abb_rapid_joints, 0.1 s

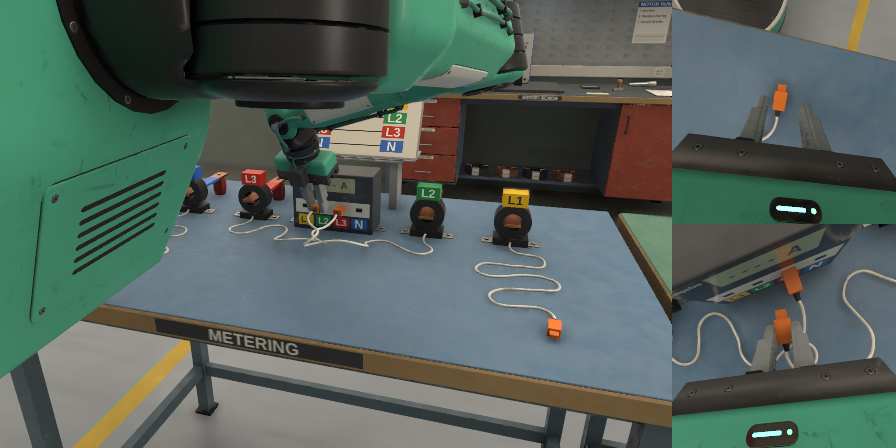R joints 84 17 -105 80 -116 69 -96, 711 -65 85, 36 -9 -93, -22 -97 1, 17. L joints 78 52 -101 99 -84 86 46, 494 298 65, -37 0 -93, 1 100 0, 36. Torso joints 729. Base. Camera -205 -348 419, 90 24 -37, 26 -97 -1
T_ROB_R: MoveAbsJ [84.2,17.5,-105.3,79.6,-115.8,69.0,-96.1], vmax, fine, tool0;
T_ROB_R: g_MoveTo 17.0;
T_ROB_L: MoveAbsJ [78.5,51.7,-101.1,99.3,-84.5,86.1,46.5], vmax, fine, tool0;
T_ROB_L: g_MoveTo 36.0;
Set_torso [728.6];
Set_base [0.0,0.0,0.0];

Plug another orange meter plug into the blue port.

T_ROB_R: MoveAbsJ [83.0,16.6,-105.1,74.8,-114.3,63.3,-108.1], vmax, fine, tool0;
T_ROB_R: g_MoveTo 0.0;
T_ROB_L: MoveAbsJ [78.5,51.7,-101.1,99.3,-84.5,86.2,46.3], vmax, fine, tool0;
Set_base [-0.1,0.0,0.0];
